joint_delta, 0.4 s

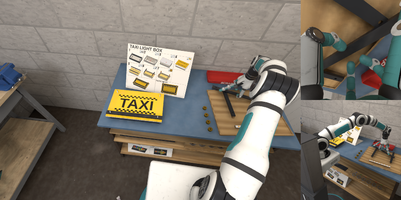R joints 24 63 55 1 61 -8, 711 -294 46, 2 0 -100, 96 -29 2, 36, tips 0 -26 132, 110 -36 132, 15 21 132, -15 21 132, -111 -36 131. Torso joints 718. Base. Head 8 53. Camera 17 195 796, 59 8 -80, 14 -99 0

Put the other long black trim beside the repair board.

R457357668502482517499t500500500i503499497m500500500r500500500l498499498 B500500500 E500500
